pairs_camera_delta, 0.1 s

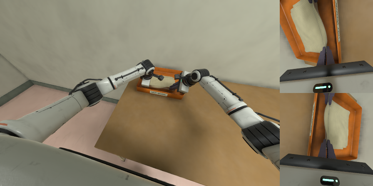R 239 -38 707, -22 19 96, 26 -93 24, 4. L 61 -64 732, 9 27 96, -26 93 -24, 4. Base. Head 15 48. Camera 1342, 0 -67 -74

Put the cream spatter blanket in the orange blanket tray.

R: position x=-1 y=+6 z=+2 rotation rx=-1.2 ry=-0.4 rz=+0.4 grip=-3 | L: position x=-2 y=+6 z=+3 rotation rx=-1.1 ry=-0.3 rz=+0.2 grip=+2 | base forward=+0 left=+0 turn_left=+0.0 | head pan=-0.1 tilt=+0.0
